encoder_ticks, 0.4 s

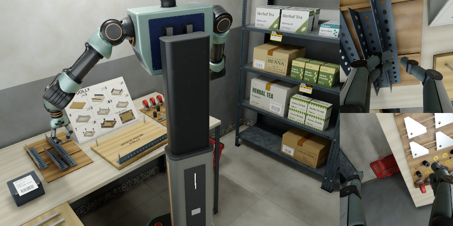R joints 20 10 90 10 -109 -90, 513 -300 221, 0 0 -100, 0 100 0, 126, tips 0 -75 146, 12 74 147, -12 74 147. L joints -17 50 83 51 -68 94, 329 541 96, 1 1 -100, 16 -99 -1, 16, tips 0 17 145, 12 -16 146, -12 -16 147. Torso joints 917. Base. Camera -1098 413 895, 84 -28 -46, -35 -94 -6
2272,2166,3067,2166,805,1023,126,0,-75,146,12,74,147,-12,74,147,1858,2620,2993,2631,1274,3117,16,0,17,145,12,-16,146,-12,-16,147,917,0,0,2048

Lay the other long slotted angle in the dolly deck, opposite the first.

2270,2167,3071,2167,803,1024,126,0,-75,146,12,74,147,-12,74,147,2021,2574,2788,2614,1246,3072,16,0,17,145,12,-16,146,-12,-16,147,917,0,0,2048
